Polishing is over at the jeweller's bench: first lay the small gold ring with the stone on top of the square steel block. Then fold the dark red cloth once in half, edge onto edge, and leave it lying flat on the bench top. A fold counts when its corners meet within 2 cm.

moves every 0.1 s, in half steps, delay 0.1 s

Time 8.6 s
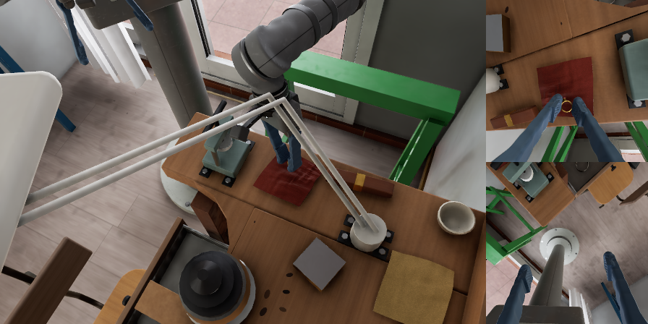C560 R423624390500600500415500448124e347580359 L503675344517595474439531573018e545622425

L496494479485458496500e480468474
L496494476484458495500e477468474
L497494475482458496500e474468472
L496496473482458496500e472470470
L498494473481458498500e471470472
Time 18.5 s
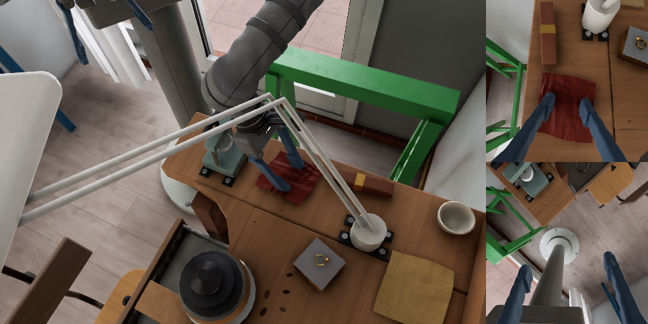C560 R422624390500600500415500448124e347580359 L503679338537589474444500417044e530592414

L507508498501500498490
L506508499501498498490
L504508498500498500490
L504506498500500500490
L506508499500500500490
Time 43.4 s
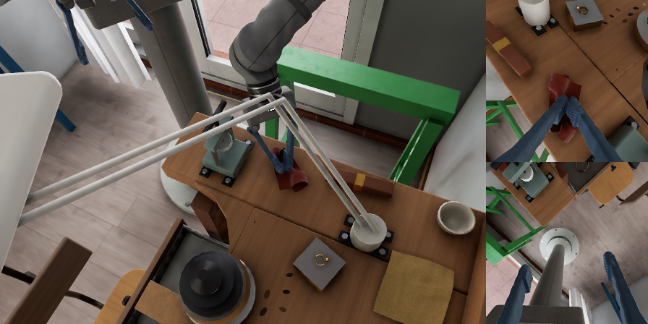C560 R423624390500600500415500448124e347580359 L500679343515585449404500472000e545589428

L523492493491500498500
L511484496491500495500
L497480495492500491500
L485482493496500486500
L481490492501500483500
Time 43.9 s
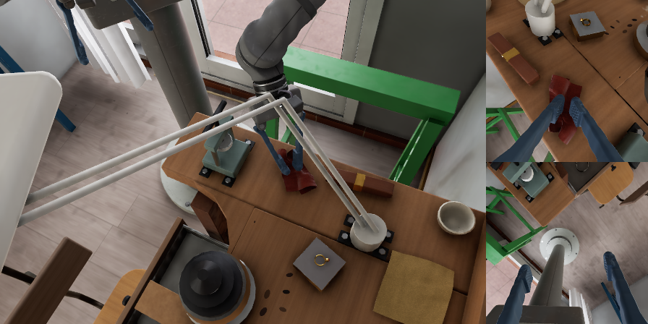C560 R423624390500600500415500448124e347580359 L503677341518581444404501472023e546588430

L482500493505500484500
L487510497509498489500
L493516499
L497516500
L500514500503500500500
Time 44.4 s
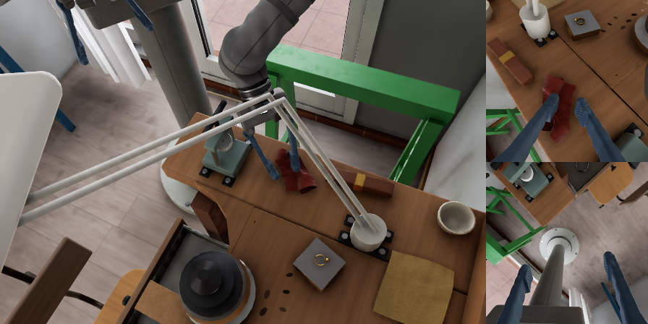C560 R423624390500600500415500448124e347580359 L500678340525581447405510471030e540585424

hold
L500506500
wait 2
L503506500500500500491
L503506500500500500483
L504508501
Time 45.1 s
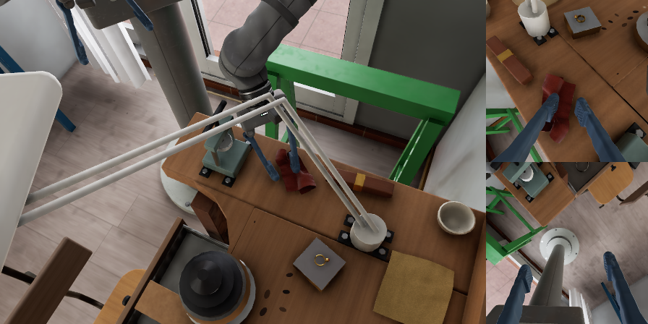C560 R422624390500600500415500448124e347580359 L500678340525581447405510472030e539586423

hold
hold
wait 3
L507494501
L509488502500500503500
L509494502498500506500
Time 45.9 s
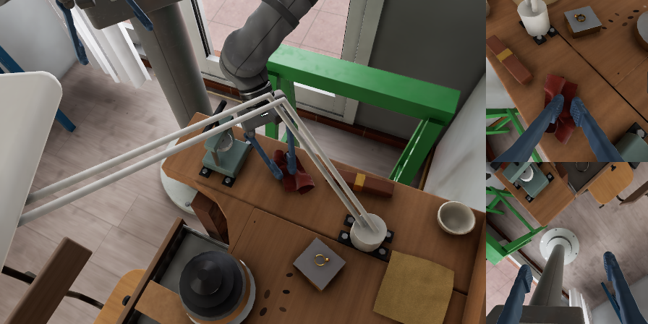C560 R422624390500600500415500448124e347580359 L500679340525581447405511472013e540586423

L504504501497500510510
L506510502497500510500
L510508503498500509521
L513504506498500506500
L513506506499500504512
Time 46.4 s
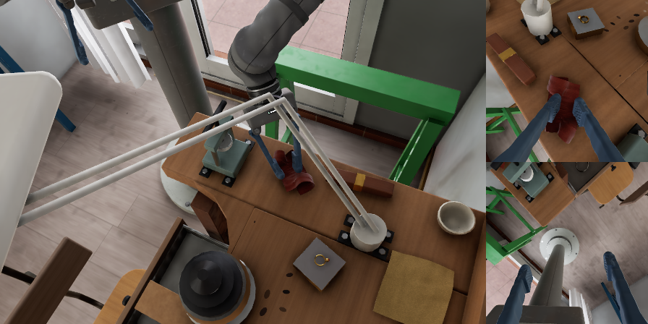C560 R423624390500600500415500448124e347580359 L502678341520582446404505471033e544588427

L516506505
L513508506500500503500
L512506504
hold
hold
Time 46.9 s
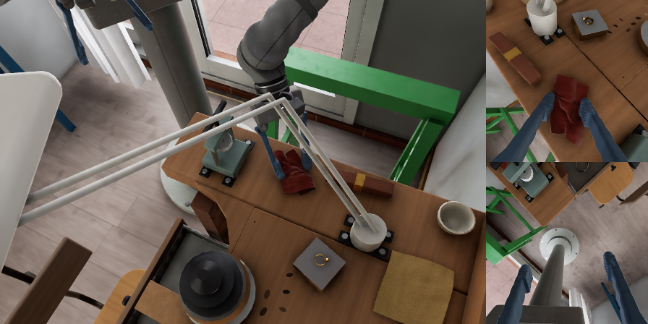C560 R422624390500600500415500448124e347580359 L505678341518582445404502471045e547589430

hold
L504496501504500501490
L507486501506500505490
L516482500507500508482e509488517
L523484500506500512500e517492527
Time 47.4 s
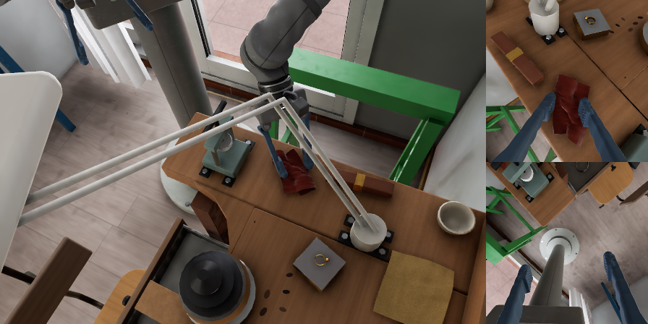C560 R423624390500600500415500448124e347580359 L506677342516583447404500471035e547589431

L523496500506500512500
L520508501507500511500
L510516500507500508500
L506518499506500505500
L502516501
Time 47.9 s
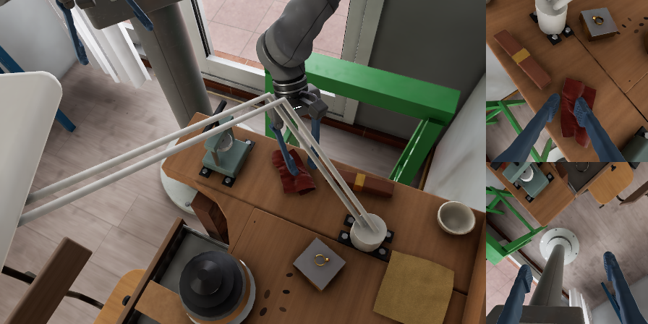C560 R423624390500600500415500448124e347580359 L509678342510586451404495471027e550589435

L500512500503500500491
hold
L497506500501500498491
hold
L497506500500500500495
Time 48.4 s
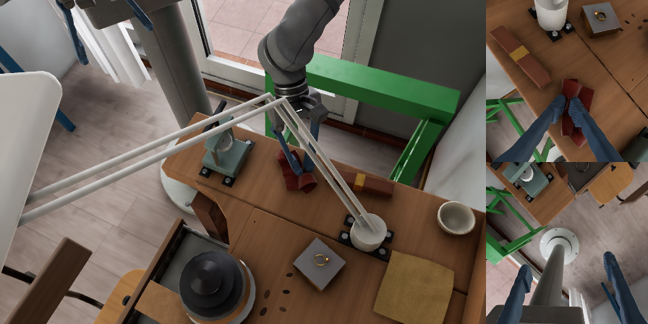C560 R423624390500600500415500448124e347580359 L509679342510587452404495471008e550590434

L496506499
hold
L496506499
L496508499
L496508499
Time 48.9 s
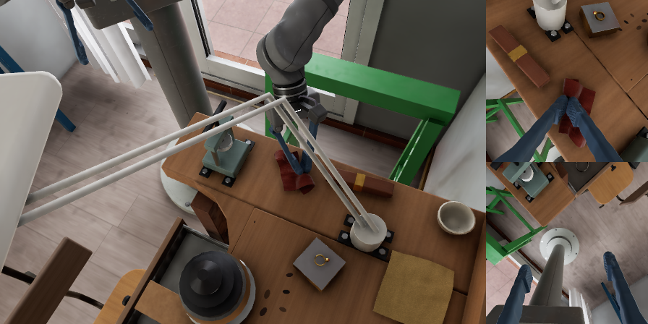C560 R423624390500600500415500448124e347580359 L509679342510587452404495471000e550590434

hold
L497508500
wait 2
L500500500500500503500
L500490500501500506500
L501482498498500512500
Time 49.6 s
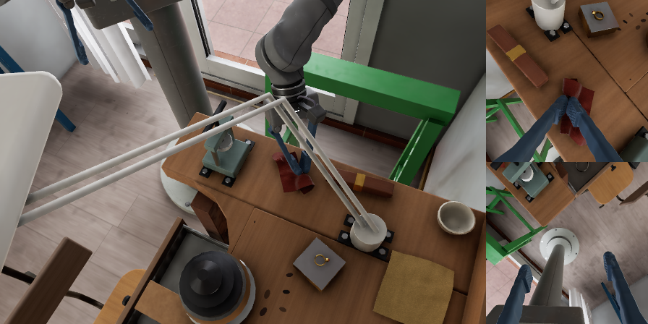C560 R422624390500600500415500448124e347580359 L508679341509587452404494471000e549590433

L501472498495500516500
L500468500494500521500
L502468501493500522500
L500476500
hold
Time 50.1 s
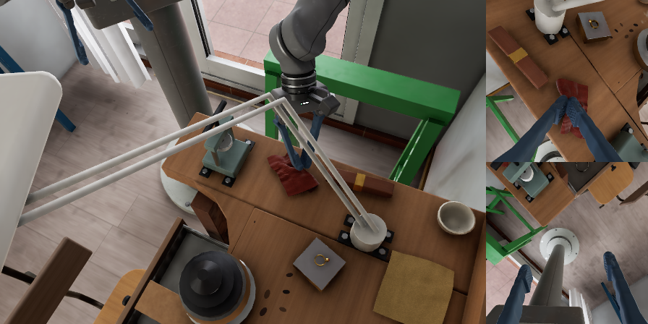C560 R423624390500600500415500448124e347580359 L508673341499586449406482472000e554591439

hold
hold
hold
L498494499498500509500
L496486499495500516500
L494476498492500529500
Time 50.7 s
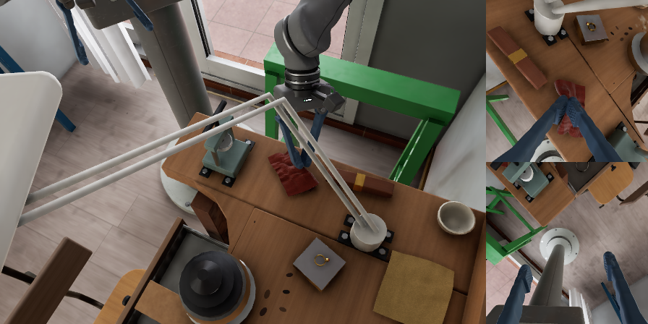C560 R422624390500600500415500448124e347580359 L508672341495585448407478472000e555592441

L491468498489500537500
L490462497488500544500
L490458497485500547500e529536556
L490458497485500547500
L490458497484500546500
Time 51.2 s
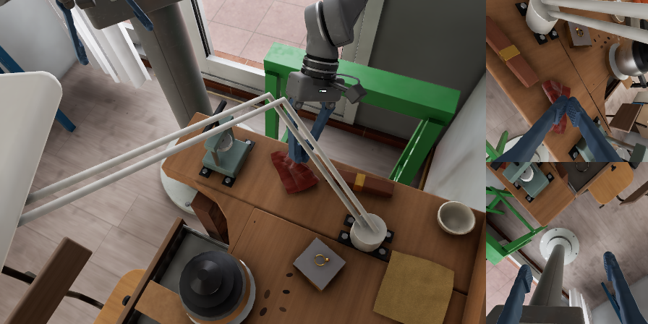C560 R423624390500600500415500448124e347580359 L506665341473577442417451475000e561598451

L492464497486500540500
L494474498490500528500
L497484498495500516500
hold
hold
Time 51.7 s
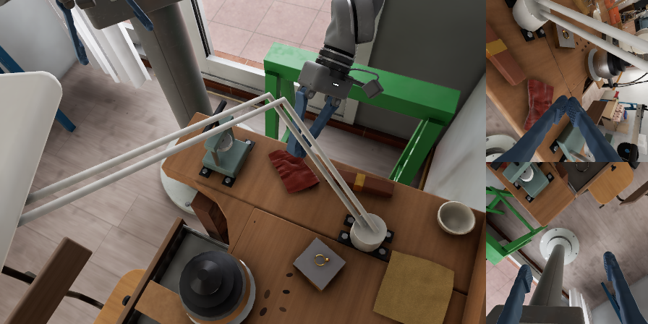C560 R423624390500600500415500448124e347580359 L505659340457564437430432479000e564605458

L500500500
L500500500500500500517
L499502502501500496500
L499506502502500488534
L496512502505500478500
L496520502506498467540
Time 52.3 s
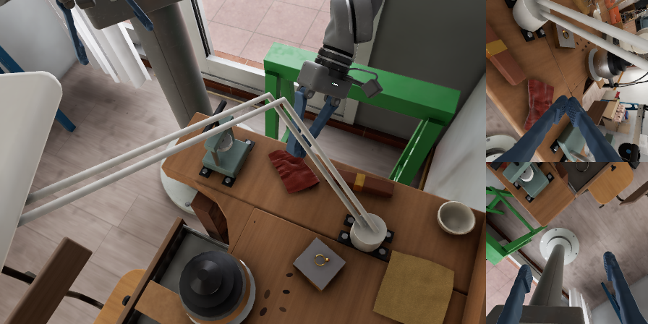C560 R423624390500600500415500448124e347580359 L505659340459566437428434479005e564605458

L496522502507498459536
L496524505506498457529
L498522503508496455500
L498524503508496455517
L496522502508496455500e462450442
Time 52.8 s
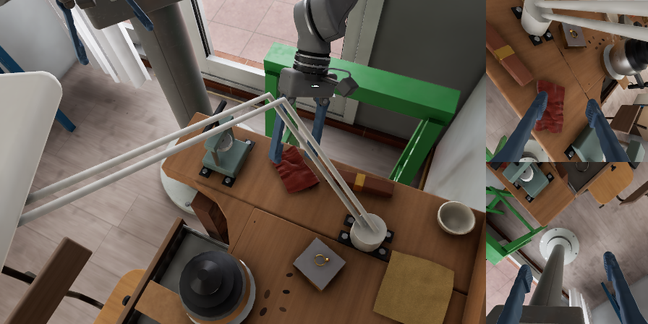C560 R423624390500600500415500448124e347579359 L504664341480577440413458475074e561597451

L498522503508498455500
L499518502506498461500
L499514502505498468500
L499508502503498480500
hold
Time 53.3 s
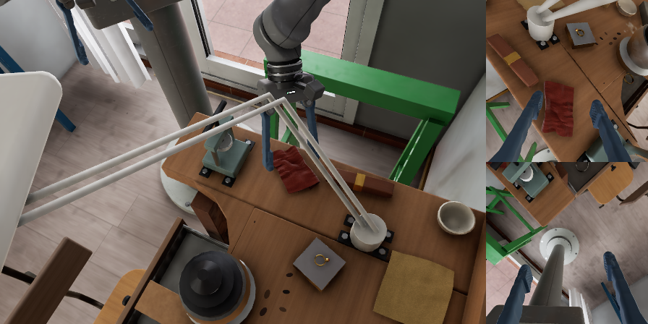C560 R423624390500600500415500448124e347579359 L503668341504582443405485472084e553589440

L502502501
hold
L500500500
hold
L502502501501498498460
L506508505507492495460
L511514506513486490460
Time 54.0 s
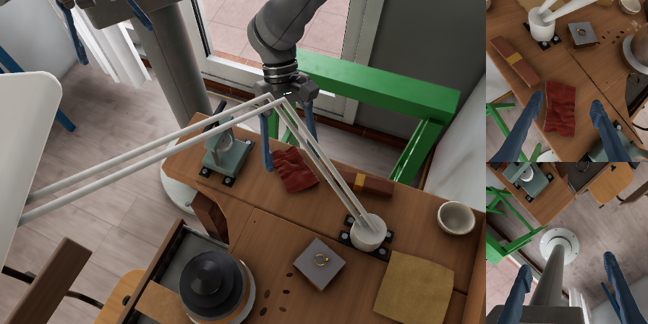C560 R423624390500600500415500448124e347580359 L503668342506582444405488471084e551587437

L514522508519488489460
L514526508520494488473
L511530509520498491500
L505530507517500491500
L500530503517500495500
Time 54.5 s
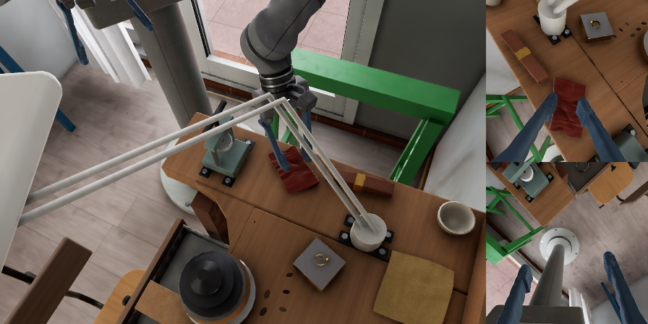C560 R423624390500600500415500448124e347580359 L506673343515587454406498465028e547585432

L499530502512500497500
L501524498508500499500
L500520500
L500516500
L500512500
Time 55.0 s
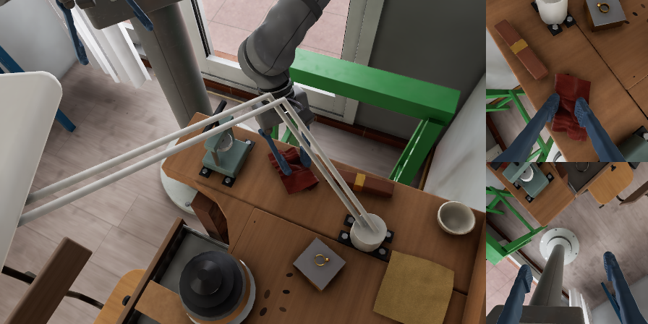C560 R423624390500600500415500448124e347579359 L506678343518591461406503465028e544586428

hold
L502508501
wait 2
L500510500500500503500
L500510500498500506500
hold
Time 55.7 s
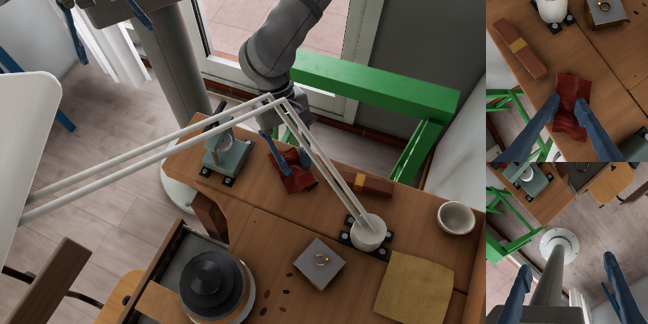C560 R422624390500600500415500448124e347580359 L506679343517591461406503465028e544587428

hold
hold
hold
L497508500500500503490
L496510499500498503490
L496510499500498503490
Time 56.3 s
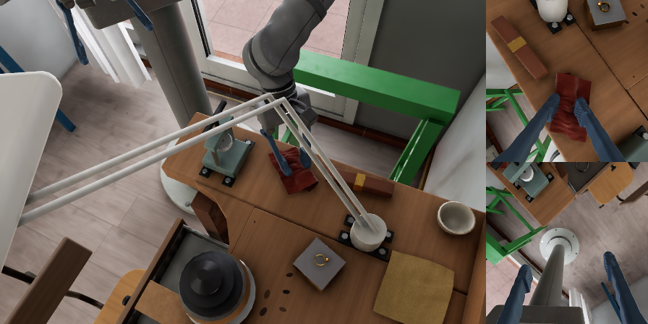C560 R423624390500600500415500448124e347580359 L506679343514591460406499465028e545588429

L496510499500500500500
L496510499500500500490
L497508500500500500491
L498508499500500500493
L498508499e494496495
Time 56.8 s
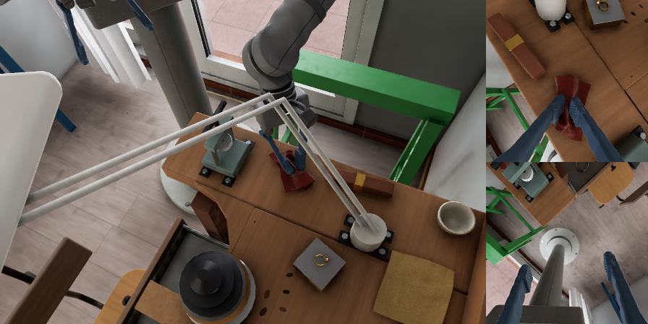C560 R422624390500600500415500448124e347580359 L505679343513591460406498465007e545589429

L498508499501500498495
L497508500
hold
hold
hold
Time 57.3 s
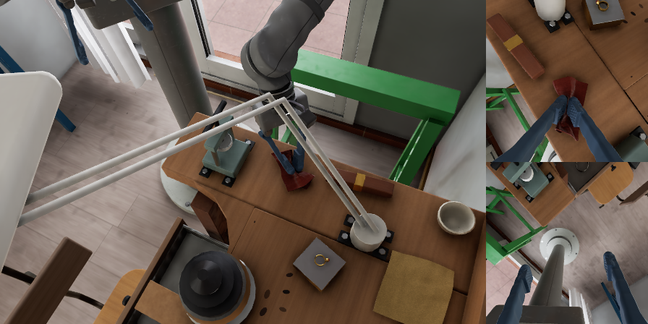C560 R423624390500600500415500448124e347580359 L505679343514591460406499465002e544588428

L499502502496500505500
L500492500494500508500
L500478500489500517500
L503466500483500525500
L501456498479500532500
L500454500477498535500
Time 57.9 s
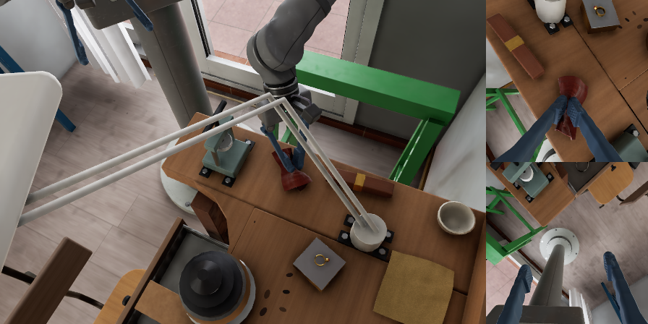C560 R422624390500600500415500448124e347580359 L505677343508589455407490465002e549589433

L492452497477498538500
L486454492477498538500
L477458484480498538500
L469466478483498538500
L461476472484500536500
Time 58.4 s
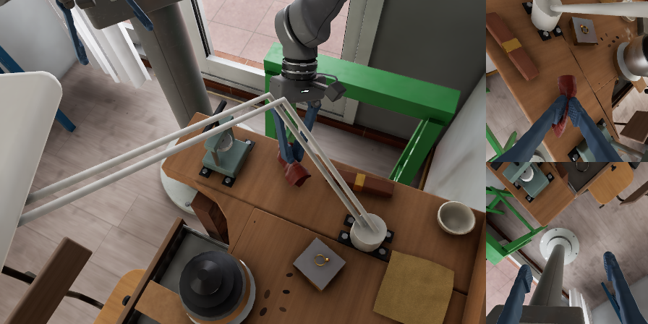C560 R423624390500600500415500448124e347580359 L503667342486580442414462467002e558596446

L457484468485500534500e506534502
L462492470488500528500
L470494476491500521500
L483498486
L491498493
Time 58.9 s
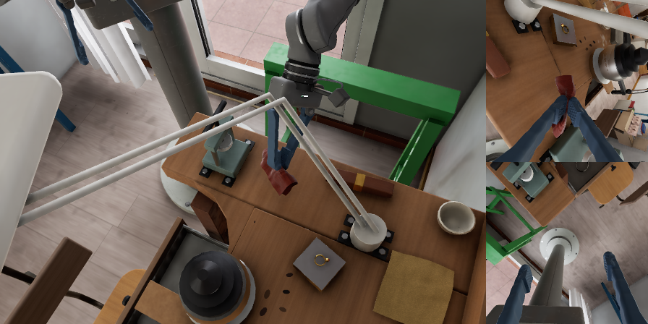C560 R423624390500600500415500448124e347580359 L495664336470570435425441471002e560602447

L497500498
hold
hold
hold
hold
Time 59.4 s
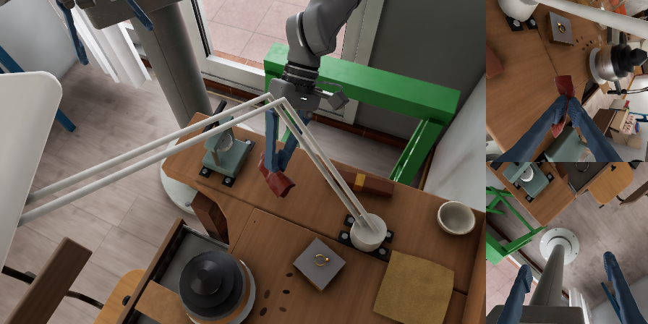C560 R423624390500600500415500448124e347580359 L494664335468568434426439472002e559603447

hold
hold
hold
hold
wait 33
L495506496498500506500
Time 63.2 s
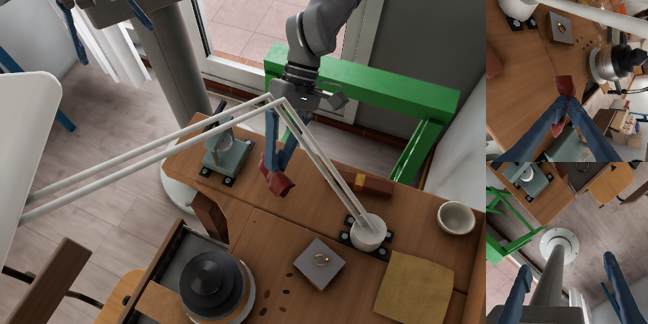C560 R423624390500600500415500448124e347580359 L494664335468568434426439472002e559603447

L489514491496500515500
L486526489492500527500
L487534490488502534500
L501538498487502538500
L515538507487504538500
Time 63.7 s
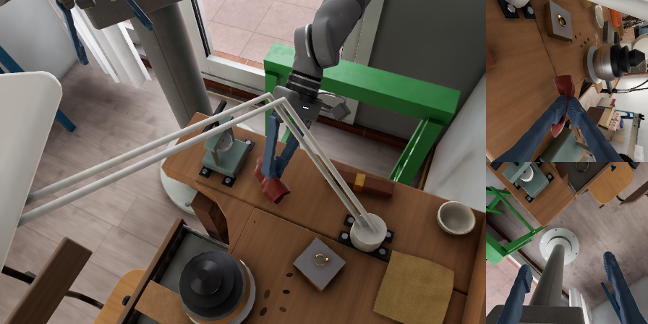C560 R423624390500600500415500448124e347580359 L492668334458561432435428475002e560609448

L529534515488504534500
L538532520491504531500
L544528525493502525500
L542524528495502519500
L538516526496502512500
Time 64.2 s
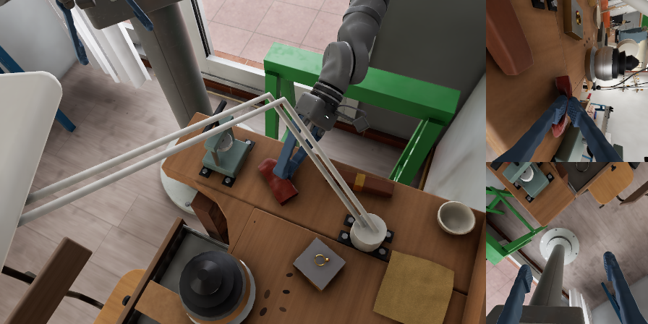C560 R423624390500600500415500448124e347580359 L498675337445545430453414482002e563625458

L527512521
L516506512
hold
L503500502
hold
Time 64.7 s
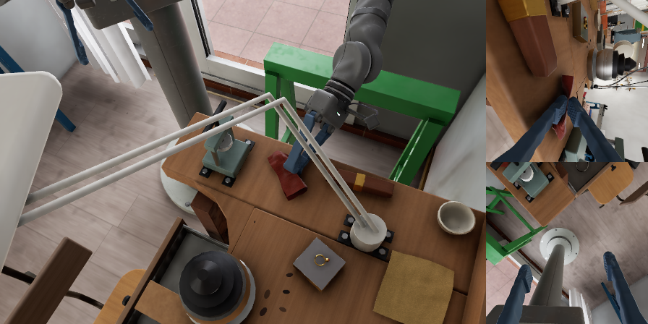C560 R423624390500600500415500448124e347580359 L503677340443542430456412483002e563632464

hold
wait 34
L500500500503500492500
L502502501507500485500
L503500502511500473500
L508502503513500464500
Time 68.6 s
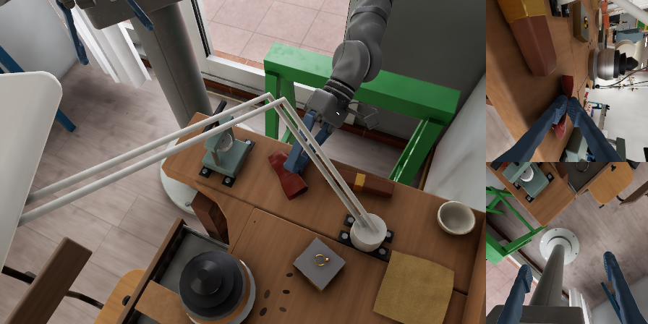C560 R423624390500600500415500448124e347580359 L503677340444545430453413482002e564629464

L509500505514502460500
L512500504515500458500e497416462
L511502506518500458500
L509502505518500458500
L510502503516500457500
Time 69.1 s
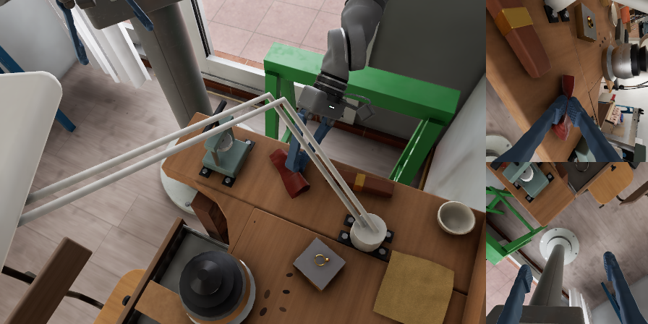C560 R423624390500600500415500448124e347579359 L504677341458564436432431475002e564614457

L510502503516500457500
L510502503516500457500
L509504505515500458500
L509504505515500458500e468446444
L509504505515498458500
